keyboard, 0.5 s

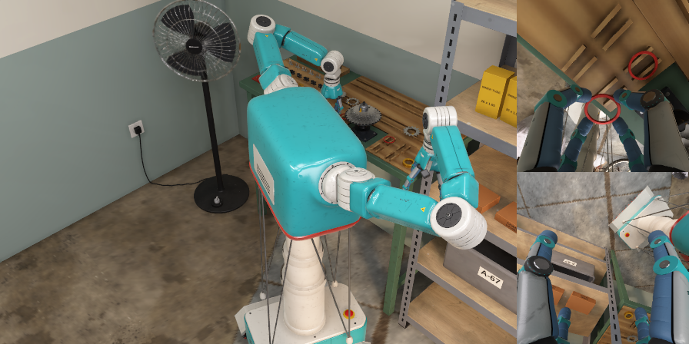R 395 1003 1113, 0 100 0, -31 0 95, 126, tips 0 -73 123, 72 0 123, 0 72 123, -72 0 123. L 206 1197 1791, 0 100 1, 76 -1 65, 40, tips 0 26 123, 27 0 123, 0 -27 123, -26 0 123. Base. Camera 1263, -4 64 77, 100 7 0

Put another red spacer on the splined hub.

L> d38 r86 s22 x15
